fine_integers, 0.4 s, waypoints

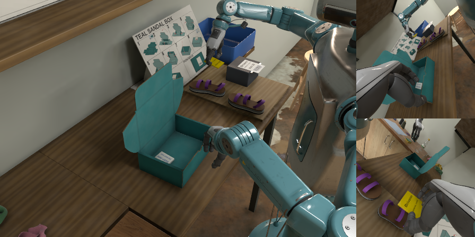R 449 -353 155, 2 -3 -100, 42 91 -2, 28, tips 17 18 107, 16 77 108, 6 45 64. L 409 212 172, 20 -8 -98, -32 93 -15, 40, tips 15 -19 125, 21 -74 126, 4 -74 125. Base. Camera 392 898 853, 13 -77 -62, -99 -16 -1
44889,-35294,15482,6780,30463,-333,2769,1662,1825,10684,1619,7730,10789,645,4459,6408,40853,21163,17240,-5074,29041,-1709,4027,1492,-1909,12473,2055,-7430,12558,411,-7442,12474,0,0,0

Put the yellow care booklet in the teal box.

44416,-19591,15167,7650,30010,-262,1312,1616,2189,10536,1696,7172,10614,645,4461,6399,40869,21170,17235,-5075,29033,-1726,3987,1495,-1912,12477,2054,-7473,12473,414,-7428,12458,1,20,-1
